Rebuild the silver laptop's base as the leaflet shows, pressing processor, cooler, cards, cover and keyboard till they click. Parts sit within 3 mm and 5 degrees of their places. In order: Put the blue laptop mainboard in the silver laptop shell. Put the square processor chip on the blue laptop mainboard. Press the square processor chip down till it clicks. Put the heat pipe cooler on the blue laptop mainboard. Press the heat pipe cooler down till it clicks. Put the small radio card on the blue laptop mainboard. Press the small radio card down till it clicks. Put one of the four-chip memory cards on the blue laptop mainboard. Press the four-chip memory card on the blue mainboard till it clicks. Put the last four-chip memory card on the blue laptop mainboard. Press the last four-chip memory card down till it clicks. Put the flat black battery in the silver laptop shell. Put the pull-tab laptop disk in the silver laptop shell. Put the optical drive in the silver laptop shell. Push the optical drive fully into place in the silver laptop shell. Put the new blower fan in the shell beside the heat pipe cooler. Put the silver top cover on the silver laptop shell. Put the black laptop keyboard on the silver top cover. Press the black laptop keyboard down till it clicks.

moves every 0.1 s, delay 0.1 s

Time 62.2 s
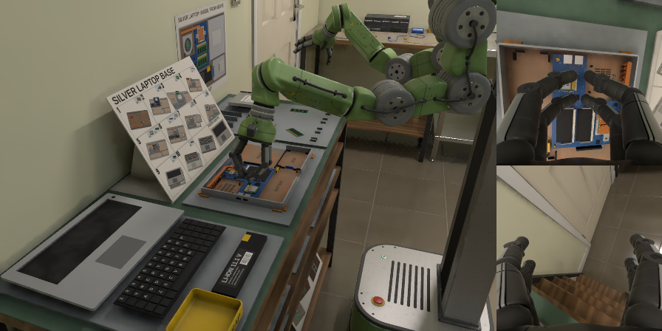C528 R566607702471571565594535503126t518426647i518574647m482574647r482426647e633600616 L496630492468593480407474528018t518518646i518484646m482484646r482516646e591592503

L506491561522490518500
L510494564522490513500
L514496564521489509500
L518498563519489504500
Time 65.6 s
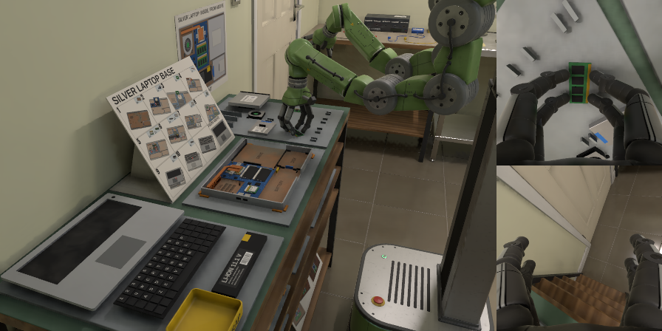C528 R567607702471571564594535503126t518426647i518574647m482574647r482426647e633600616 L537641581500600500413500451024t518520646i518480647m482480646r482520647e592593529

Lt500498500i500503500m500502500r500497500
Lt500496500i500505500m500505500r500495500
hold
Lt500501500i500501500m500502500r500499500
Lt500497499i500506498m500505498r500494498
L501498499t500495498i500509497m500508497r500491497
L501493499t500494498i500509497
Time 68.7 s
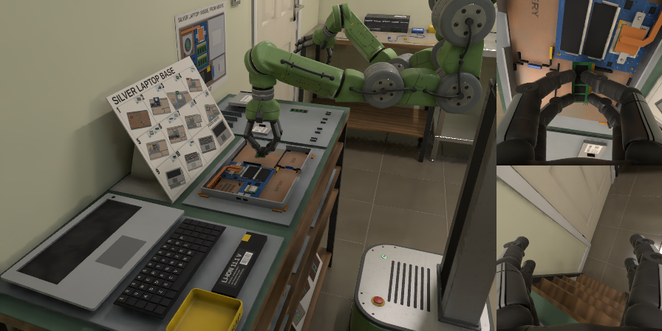C528 R566607702471571564593535503126t518426647i518574647m482574647r482426647e633600616 L505631517501600501403501524005t518509643i518488645m482487645r482520647e579580506

L486509472499507501500
L494505486499504501500
L499501495
hold
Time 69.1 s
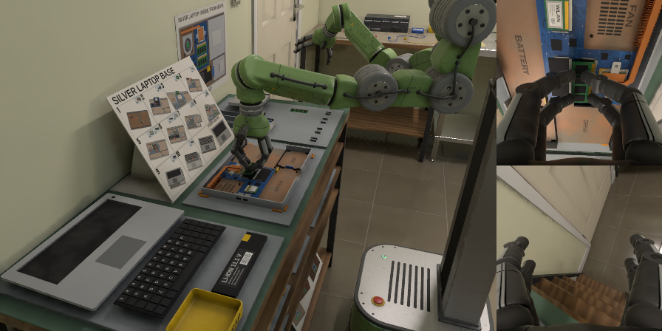C528 R566607702471571565594535503126t518426647i518574647m482574647r482426647e633600616 L500635506501600501406501534005t518509643i518488645m482487645r482520647e577580504

hold
hold
hold
L501500501
hold
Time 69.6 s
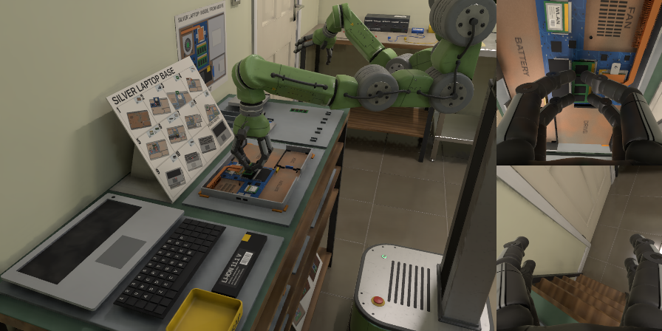C528 R566607702471571565594535503126t518426647i518574647m482574647r482426647e633600616 L500634507501600500406500533005t518509643i518488645m482487645r482520647e577580504

hold
hold
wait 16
L501502500
L501505500500499500500
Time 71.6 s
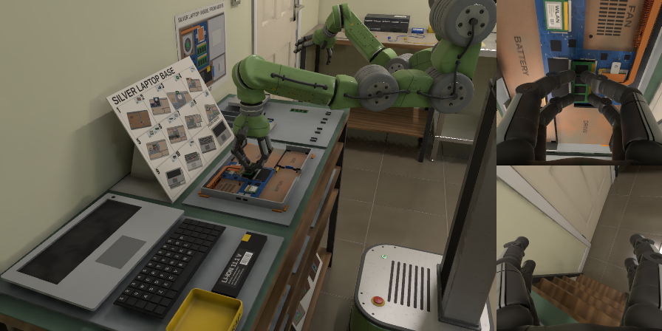C528 R566607702471571565594535503126t518426647i518574647m482574647r482426647e633600616 L500635507500600500406500533005t518509643i518488645m482487645r482520647e577580504

L501505500
L501504500
hold
hold
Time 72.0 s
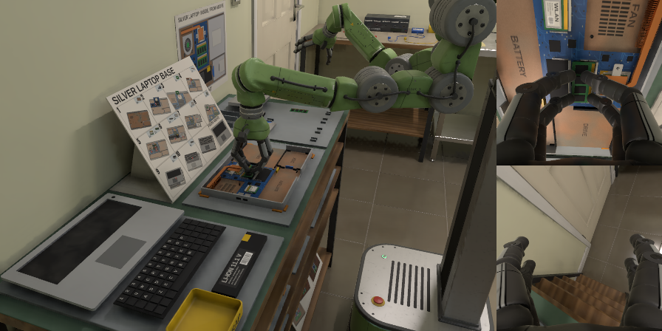C528 R566607702471571565594535503126t518426647i518574647m482574647r482426647e633600616 L500637507501600500405501533005t518509643i518488645m482487645r482520647e577581504

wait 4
Lt500502501i500505498m500506498r500487495
Lt500507502i500498500m500499500r500494498
Lt500511503i500493501m500494501r500500499
Li500492501m500493501r500501499
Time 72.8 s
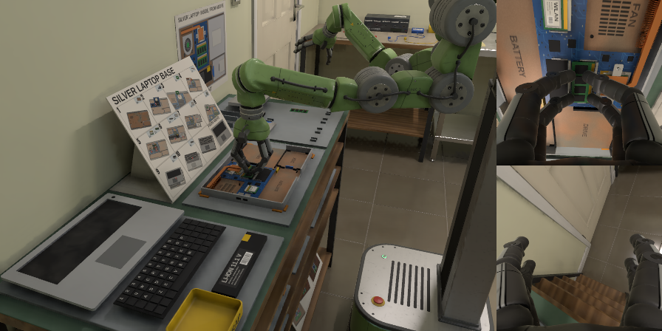C528 R566607702471571565594535503126t518426647i518574647m482574647r482426647e633600616 L500637507501600500405501532013t518515645i518486645m482485646r482519647e577582504

Li500493502m500493502
Lt500503501i500496501m500496501r500502500
L501496500m500499500
L501493500t500498500i500502500m500503499r500498500
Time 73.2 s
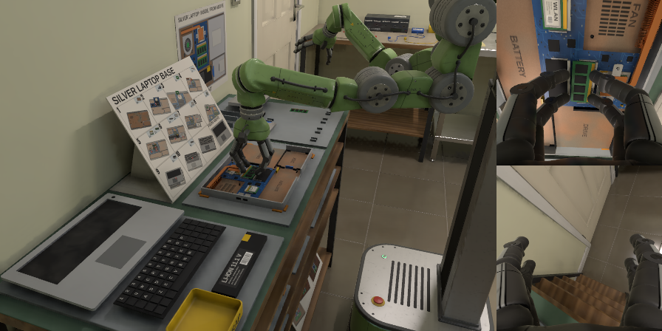C528 R566607702471571565594535503126t518426647i518574647m482574647r482426647e633600616 L500637507501600500405501532025t518520647i518479647m482479647r482520646e577581504

L500494500500502500500t500495500i500505500m500506500r500496500
L499497501500503501500t500495500m500505500
Lt500495500i500505500m500504500r500496500
L500500500500501500500t500495500i500505500m500505500r500496500
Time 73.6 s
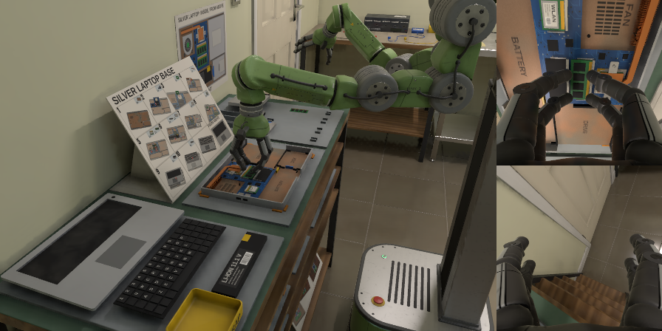C528 R566607702471571565594535503126t518426647i518574647m482574647r482426647e633600616 L500635507500600500406500535016t518515647i518484647m482484647r482517646e577581504

L501500500t500495500i500505500m500505500r500496500
Li500505500m500505500r500496500
L501502500r500496500
L501505500t500497499i500505498m500505498r500495499
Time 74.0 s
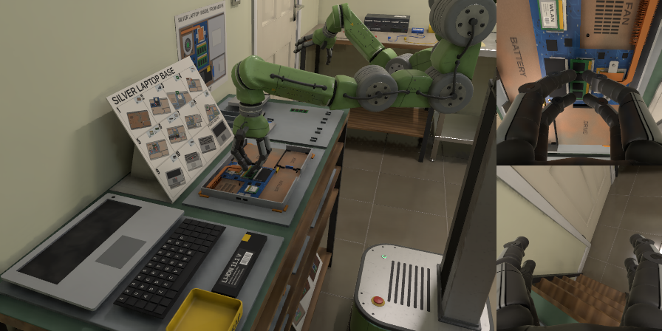C528 R566607702471571565594535503126t518426647i518574647m482574647r482426647e633600616 L500636507500600500406500535005t518510647i518489647m482489647r482512646e576581504

L501507500t500499500i500501500m500501500r500499500
L501507499r500499500
L501504499
Lt500502501m500498501r500500501
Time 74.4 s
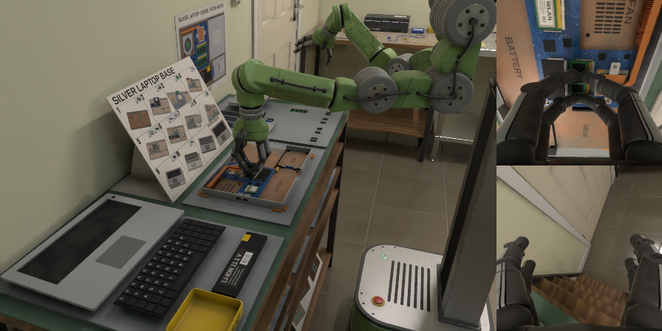C528 R567607702471571564593535503126t518426647i518574647m482574647r482426647e633600616 L500637507500600500406500535002t518509646i518491646m482492646r482510646e577582504

Li500498501
hold
L501502499500500500500t500505501i500495501m500495501r500503501
L501495503501502503500t500511501i500489501m500488501r500510501
L501486509502504507500t500516501i500484501m500484501r500514501
L502483523504509516500t500510500i500489500m500489500r500510500
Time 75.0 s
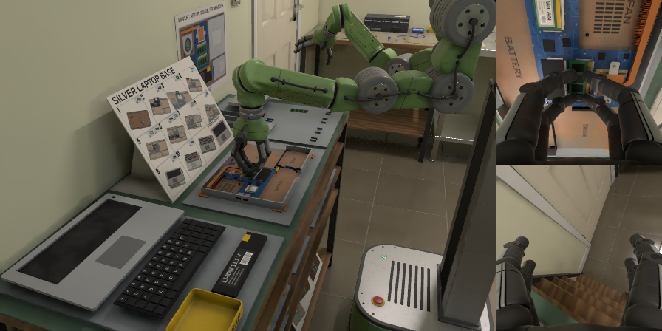C528 R566607702471571564594535503126t518426647i518574647m482574647r482426647e633600616 L499636508497600501407497537015t518516647i518485647m482485647r482514647e579583505

L504487537506514524500t500503500i500496500m500496500r500504500
L508490550507518527500t500498499m500501499
L510491558506520526500i500502500m500502500
L513493563504521523500
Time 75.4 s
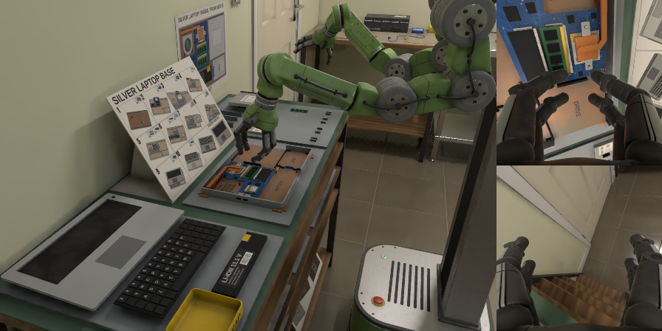C528 R567607702471571565594535503126t518426647i518574647m482574647r482426647e633600616 L500630526466593513423465554028t518522647i518478647m482478647r482521647e597593507

L515495565502521519500m500501500
L518496565500521516500
L520498565499520513500
L522498564497520511500
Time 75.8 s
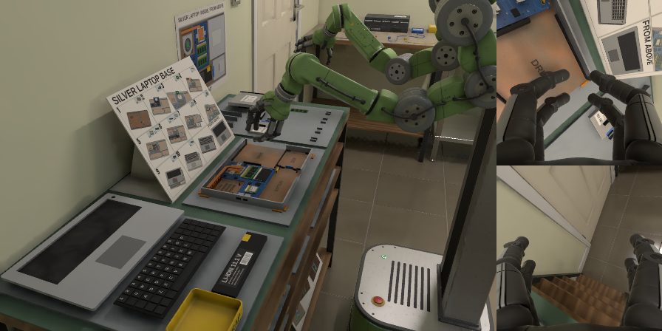C528 R566607702471571565594535503126t518426647i518574647m482574647r482426647e633600616 L506628553449582526454448572026t518521646i518479647m482479647r482521647e607598508

L523498564496520509500
L525500564495520506500
L526501563494519504500
L527501562492519502500
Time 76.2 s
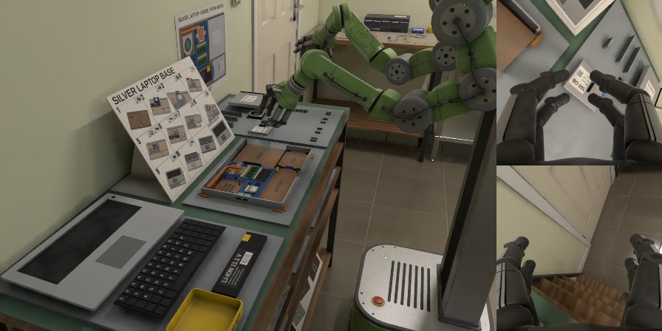C528 R567607702471571565594535503126t518426647i518574647m482574647r482426647e633600616 L516628580449578535482450585026t518521646i518479647m482479647r482521647e606598514

L529502562490519499500
L530503561488520496500
L531504560487520494500
L531505556484520491500
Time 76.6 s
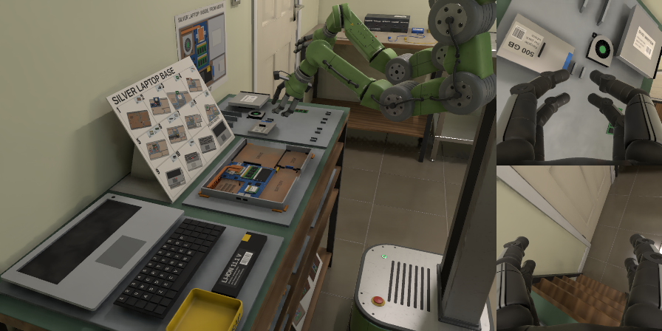C528 R566607702471571565594535503126t518426647i518574647m482574647r482426647e633600616 L528629607460585535506465593026t518521646i518479647m482479647r482521647e600593529

L531506552482519487500
L528506542481516485500
L525506531482513484500
Re499499501 L520505522483510485500e479463549
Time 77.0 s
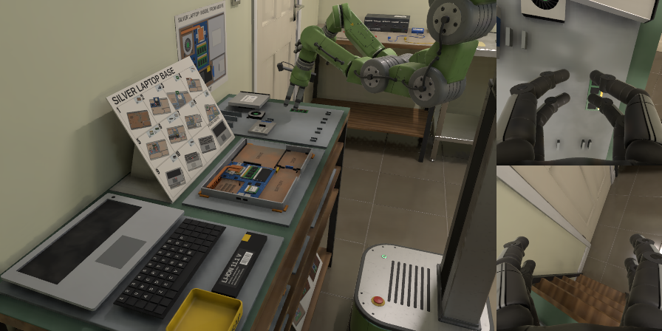C528 R566607703471571564594535503126t518426647i518574647m482574647r482426647e633600616 L540633626484597517525487596026t518521646i518479647m482479647r482521647e590577553

Re499498501 L515503515487507488500e482472540
Re499498501 L510501508491504492500e488481527
L505500502496502496500
hold
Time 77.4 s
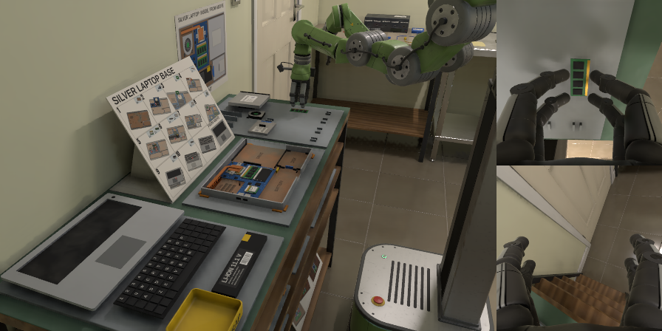C528 R566607703471571564594535503126t518426647i518574647m482574647r482426647e634600615 L546635632500600500533500594026t518521646i518479647m482479647r482521647e585568565

hold
hold
hold
hold
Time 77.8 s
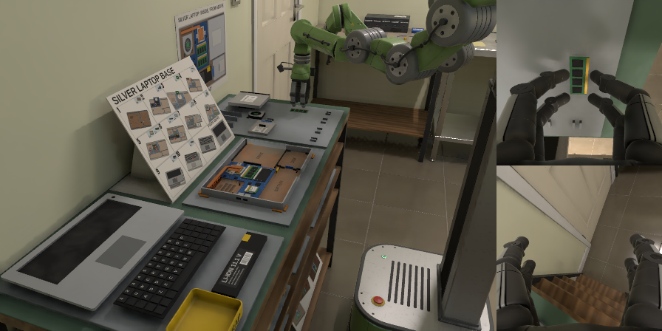C528 R567607702471571564594535503126t518426647i518574647m482574647r482426647e634600615 L546635632500600500533500594026t518521646i518479647m482479647r482521647e585568565

L501499498
hold
hold
L500498498
hold
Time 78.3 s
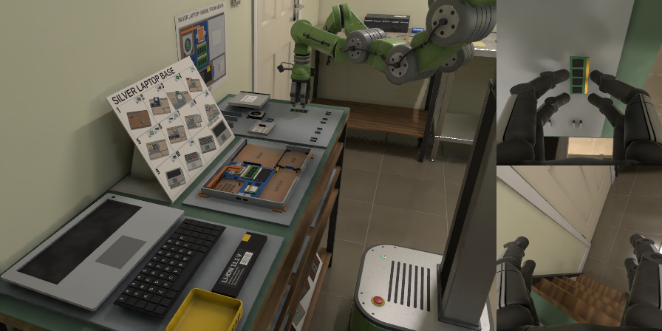C528 R567607702471571564594535503126t518426647i518574647m482574647r482426647e634600615 L547635632500600500533500594026t518521646i518479647m482479647r482521647e585569564

hold
L500505499
L500512499
L500514499
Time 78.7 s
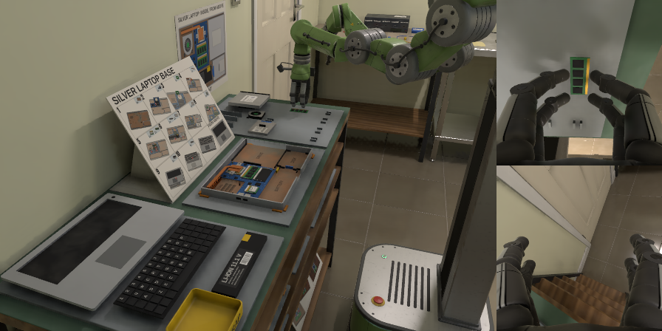C528 R567607702471571564594535503126t518426647i518574647m482574647r482426647e634600615 L546637632500600500533500594026t518521646i518479647m482479647r482521647e585570565

L500512499
L500507498
hold
hold
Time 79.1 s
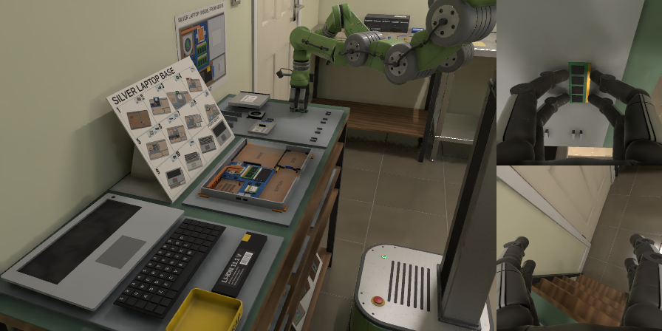C528 R567607702471571564594535503126t518426647i518574647m482574647r482426647e634600615 L546641632500600500533500594025t518521646i518480647m482479647r482521647e584571565

Lt500499500i500502500m500502500r500497499
Lt500493500i500506500m500505500r500494500
Lt500490500
Lt500496500m500505500r500499500
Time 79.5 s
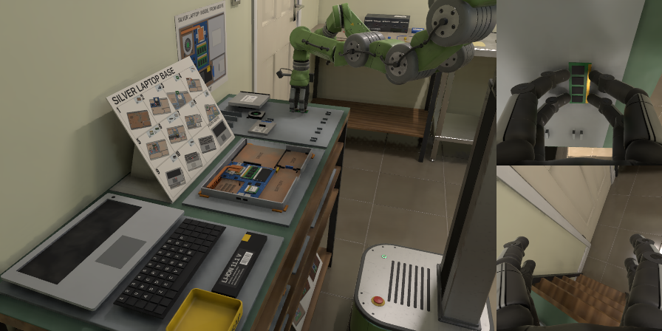C528 R567607702471571564594535503126t518426647i518574647m482574647r482426647e634600615 L546640632500600500533500594019t518516647i518481647m482482647r482519647e584571565

Li500504498m500504498r500496498
Lt500495498i500511496m500511497r500488496
Lt500493497i500514495m500514495r500485495
Lt500492497i500514495m500514495r500485495
Lt500491497i500515495m500515495r500484495
L502499499
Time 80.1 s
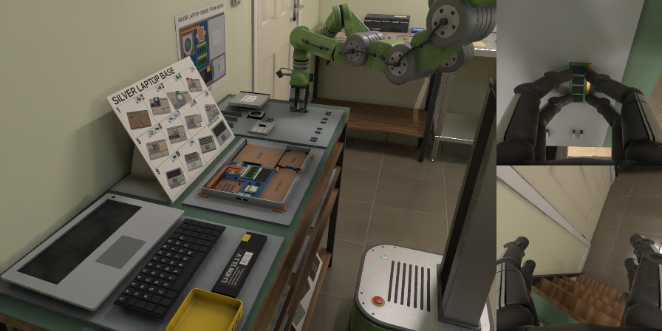C528 R567607702471571564594535503126t518426647i518574647m482574647r482426647e634600615 L546640632500600500533500594014t518514646i518484646m482484646r482517647e584571565

L502495499r500484494
L501490499m500515494
L500484498
L501487498
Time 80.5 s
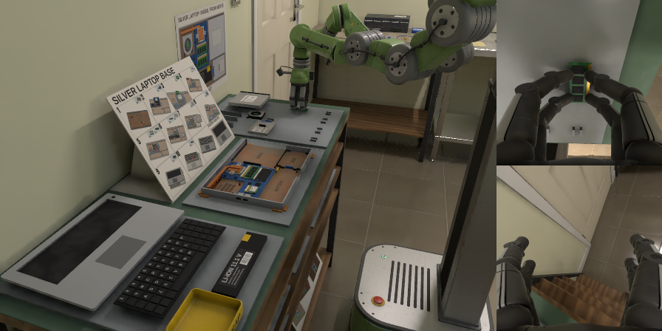C528 R566607703471571564594535503126t518426647i518574647m482574647r482426647e634600615 L546637632500600500533500594014t518514647i518484647m482484647r482516647e585569565

hold
hold
hold
L497495486500495500500
L493491471500489500500
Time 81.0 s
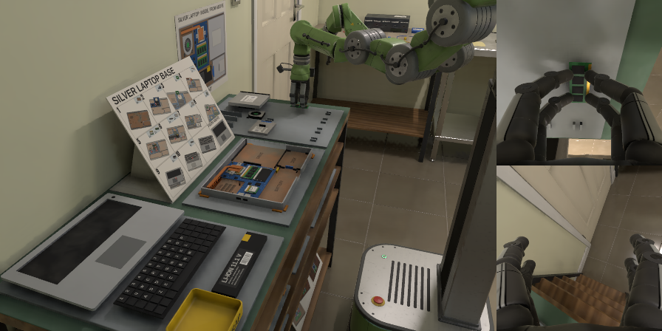C528 R566607703471571564594535503126t518426647i518574647m482574647r482426647e634600615 L546635632500600500532500595014t518514647i518484647m482484647r482516647e585570563

L488489455500483500500
L484488445500479500500
L482489438499477500500
L482491436499476500500
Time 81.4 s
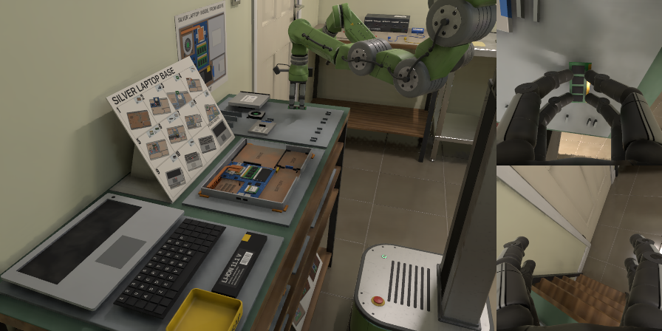C528 R566607702471571564593535503126t518426647i518574647m482574647r482426647e634600615 L540631613500600501507499600014t518514647i518484647m482484647r482516647e586576547

L482494436499476500500
L481495436498477499500
L481496435498477499500
L481497435499477500500
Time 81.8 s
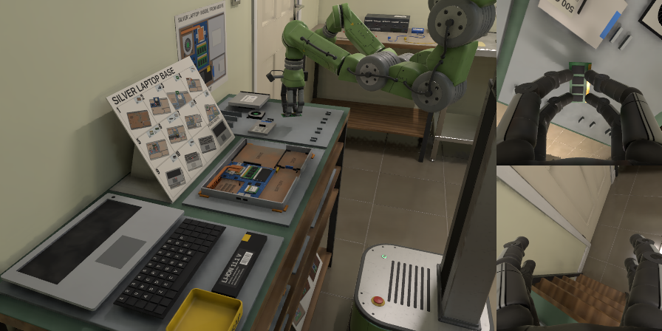C528 R567607702471571564593535503126t518426647i518574647m482574647r482426647e634600615 L533628586500600501474499596014t518514647i518484647m482484647r482516647e588580531

L481499435499477500500
L481499435499478499500
L482500435498478499500
L481501435498478500500
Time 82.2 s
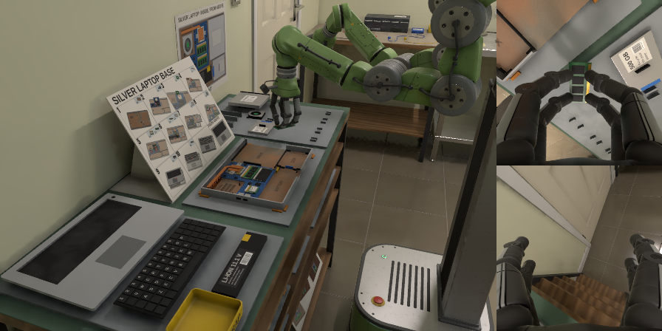C528 R567607702471571564593535503126t518426647i518574647m482574647r482426647e634600615 L524628559500600501444499583014t518514647i518484647m482484647r482516647e590582519

L481503435499478500500
L481504435499479500500
L482505435499479500500
L482506436499480500500
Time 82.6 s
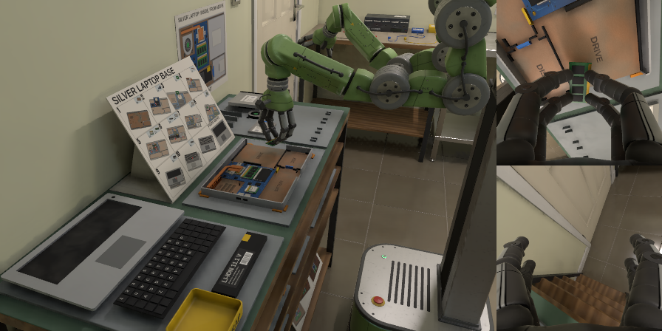C528 R566607702471571564593535503126t518426647i518574647m482574647r482426647e634600615 L517629533500600500421500562014t518514647i518484647m482484647r482516647e589584511

L483508440499482500500
L484509445499484500500
L488508457499488500500
L492506471499492501500
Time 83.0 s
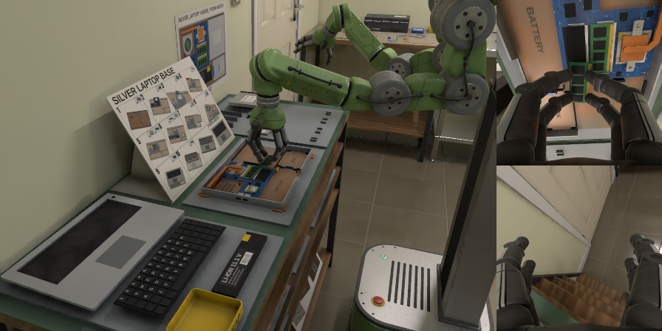C528 R566607702471571564594535503126t518426647i518574647m482574647r482426647e634600615 L509633509501600500408501540014t518514647i518484647m482484647r482516647e584585504

L497503485499496501500
hold
hold
hold
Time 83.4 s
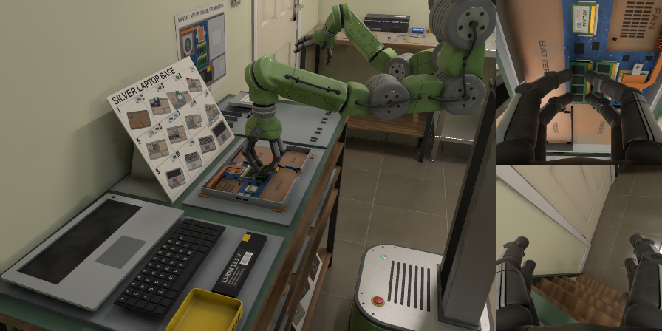C528 R566607702471571565594535503126t518426647i518574647m482574647r482426647e634600615 L508634503500600500406500535014t518514647i518484647m482484647r482516647e584586503

hold
hold
L501500500
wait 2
L501499500
hold
L501500500
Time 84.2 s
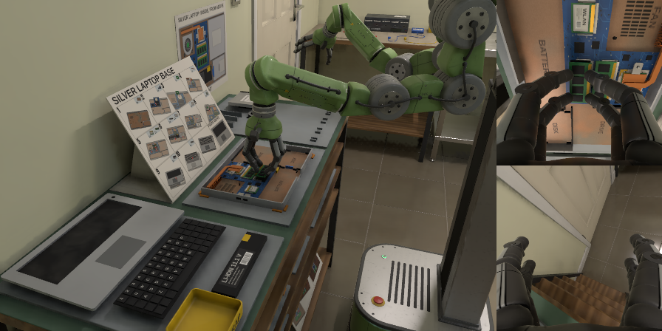C528 R566607702471571565594535503126t518426647i518574647m482574647r482426647e634600615 L508634504500600500407500536014t518514647i518484647m482484647r482516647e584586503

L501502500500499500500
L501505500
L501505500
L501504500
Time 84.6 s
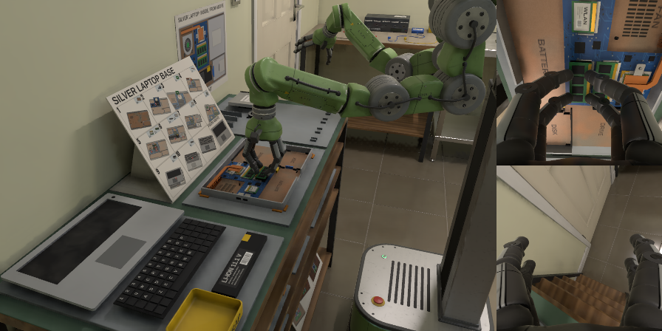C528 R566607702471571565594535503126t518426647i518574647m482574647r482426647e634600615 L508636504500600499406501535014t518514647i518484647m482484647r482516647e584587503

hold
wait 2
Lt500493497i500513495m500513495r500486495
Lt500498498i500506497m500506497r500493497
Lt500504500i500498499m500498499r500501499
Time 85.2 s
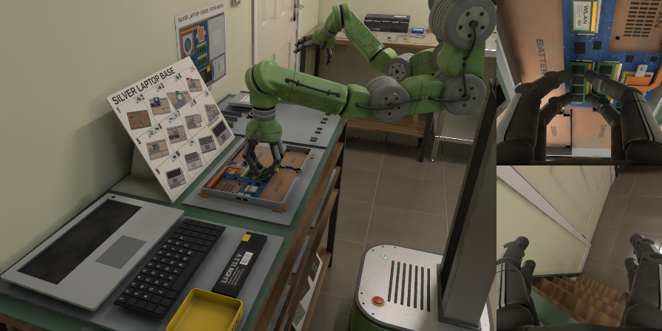C528 R566607702471571565594535503126t518426647i518574647m482574647r482426647e634600615 L508637504500600500406500535014t518514647i518484647m482484647r482517647e584587503

Lt500506500i500495500m500495500r500504500
Lt500507500i500494500m500494500
Lt500504500m500496500r500504500
Li500498500r500502500
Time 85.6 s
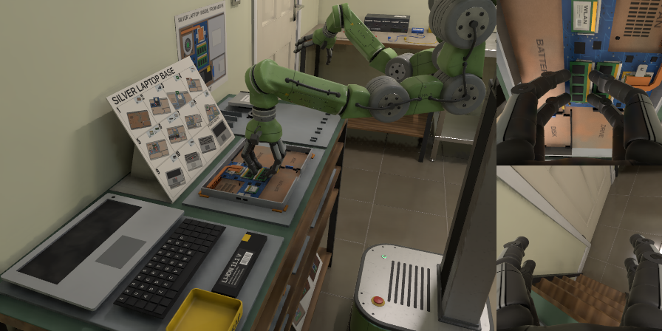C528 R566607702471571565594535503126t518426647i518574647m482574647r482426647e634600615 L508637504500600500406500535025t518521646i518480646m482480647r482520647e584587503

L501500500
L501498500
L501494500
L501493500t500496500i500504500m500504500r500495500
L502496500
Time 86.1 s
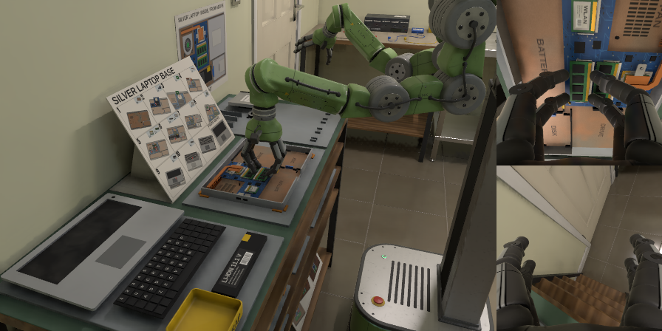C528 R566607702471571565594535503126t518426647i518574647m482574647r482426647e634600615 L508635504500600500406500535026t518521646i518479646m482479646r482521647e584587503

L502498500501501501500t500496500i500504500m500504500r500495500
Lt500496500i500504500m500504500r500494500
Lt500496500i500504500m500504500r500495500
Lt500496500i500504500m500504500r500495500
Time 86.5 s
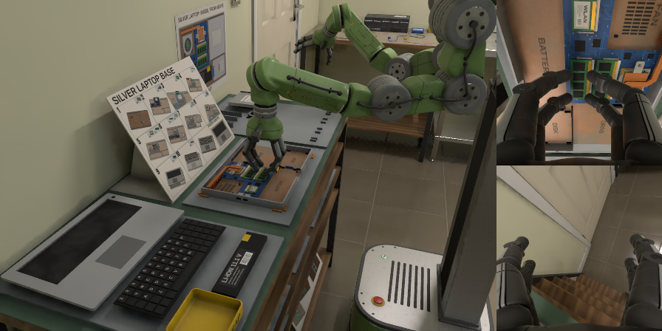C528 R566607702471571565594535503126t518426647i518574647m482574647r482426647e634600615 L508635504499600500407499535016t518515646i518484646m482484646r482514647e585587503

L501502500t500496500i500504500m500504500
L501505500t501500500i500501500m500501500r500498499
L501507499t500497499i500506498m500506498r500493497
L501507499t500499500i500502500m500502500r500499500
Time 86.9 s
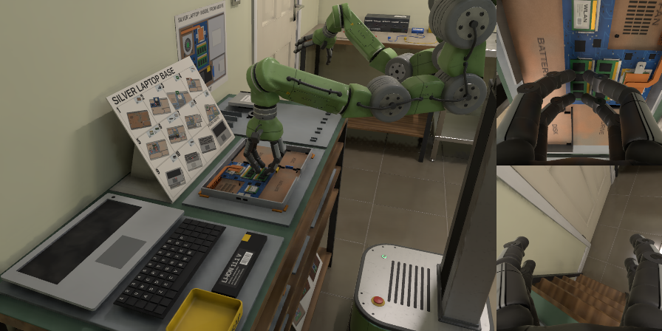C528 R566607702471571565594535503126t518426647i518574647m482574647r482426647e634600615 L508636504500600500406499535009t519512646i518488646m482488646r482510646e585588503

L501505500i500503499m500502499r500498499
L501503500t500496499i500506498m500505498r500495498
Lt500492497i500511495m500511495r500489495
hold
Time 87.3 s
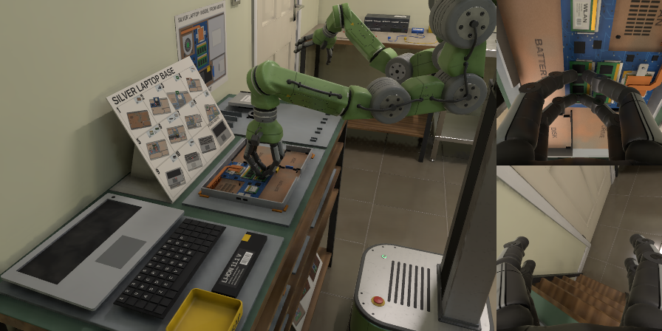C528 R567607702471571565593535503126t518426647i518574647m482574647r482426647e634600615 L508637504499600500407499536001t519510646i518493645m482492645r482506645e585588503

Li500507497
L500497497500500501500t500497499i500503499m500506498r500495498
L497487494499500506500t500507501i500493502m500495501r500506501
L489481485497500514500t500518502i500480503m500483502r500519502
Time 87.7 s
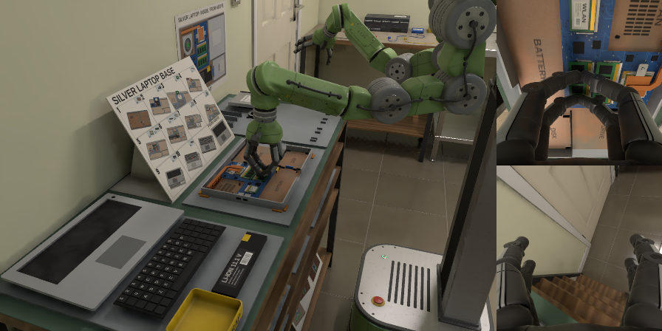C528 R566607702471571564594535503126t518426647i518574647m482574647r482426647e634600615 L508637503498600500407498536000t519508645i518495644m482493644r482505644e586588503

L480483474495500524500t500521502i500477503m500479502r500523502
L475487460493499531500t500515501
L476488449492499533500
L481490441491499529500i500496500m500496500
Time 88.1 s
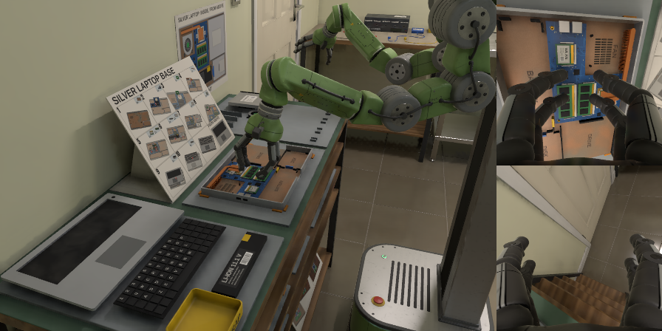C528 R566607702471571564594535503126t518426647i518574647m482574647r482426647e634600615 L498630490463593492413468537039t519528647i518474647m482474647r482526647e596597500

L486492436491499522500
L492495432492498514500
L497497431493498507500
L501500431495498499500
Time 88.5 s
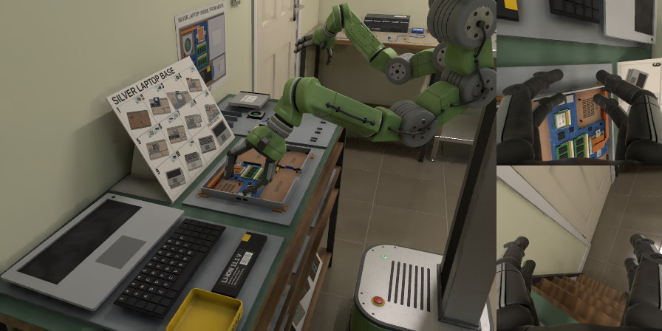C528 R566607702471571564594535503126t518426647i518574647m482574647r482426647e633600616 L492627463440578482423450540042t519529647i518471647m482471647r482529647e599602495

L503501430498498491500
L504504433502498483500
Re500499500 L503506439506499477500e450468457
L502506448508499474500
